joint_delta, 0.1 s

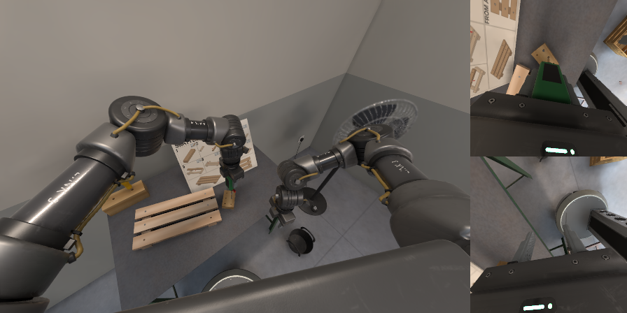R joints 74 35 -116 121 -65 -29 73, 348 -237 81, 0 0 -100, -99 -17 0, 57. L joints 92 -14 -117 71 -65 10 112, 504 -64 186, 0 0 -100, -91 -42 0, 42. Torso joints 899. Base. Camera 128 -14 773, 66 -12 -75, -17 -98 0

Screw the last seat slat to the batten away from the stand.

R500501501498501502497500 L492497495488504499493490
